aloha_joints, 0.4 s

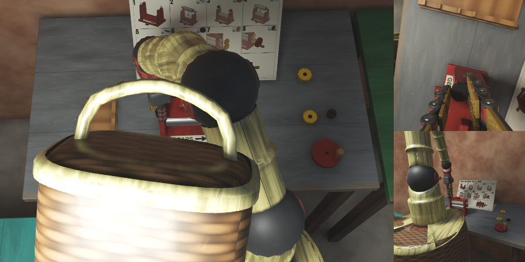R joints -13 7 31 107 0 36 100, 488 108 167, -1 0 -100, 100 5 -1, 25. Torso joints 252. Base. Camera -95 162 1414, 37 -10 -92, -25 -97 0
[-0.230, 0.124, 0.535, 1.864, 0.004, 0.622, 1.750, 0.19, 0.252, 0.000, 0.000, 0.000]

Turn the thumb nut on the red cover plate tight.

[-0.229, 0.116, 0.537, 1.867, 0.006, 0.614, 2.169, 0.27, 0.252, 0.000, 0.000, 0.000]
